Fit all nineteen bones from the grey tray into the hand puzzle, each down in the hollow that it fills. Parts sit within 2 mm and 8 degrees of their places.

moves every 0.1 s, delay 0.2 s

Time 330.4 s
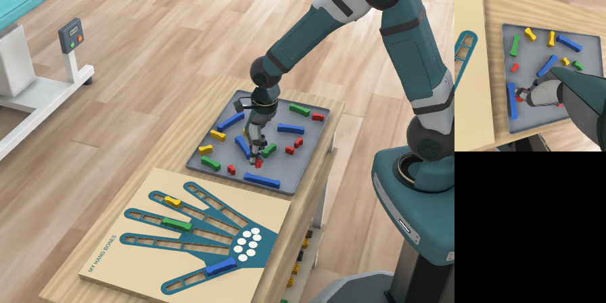C539 R519735527526580445466560572000t545548618i521546620m505541564e575612510

R443500482500488500500
R442500482500487501500
R442501482500487501500
R442502482500487501500
R444504483500488501500
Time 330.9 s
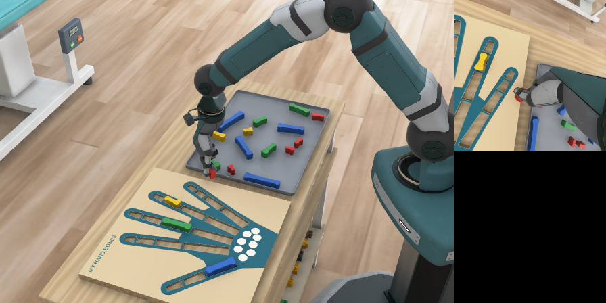C539 R489735517538580453450561562000t545548618i521546620m505541564e557622507

R452505485500490501500
R463505488500492501500
R475504493500495501500
R485503496500497500500
R491502496500498500500
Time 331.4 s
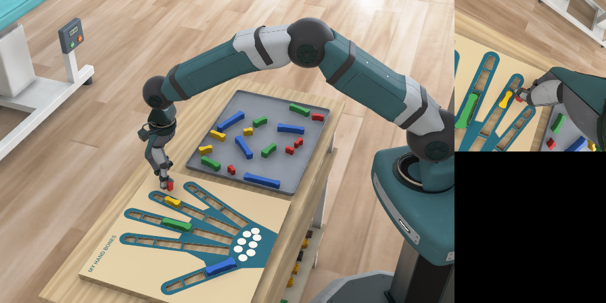C539 R464738509546580461439560551000t545548618i521546620m505541564e540640504

R493502496500499501500
R496503498
R498503499
hold
R500501499
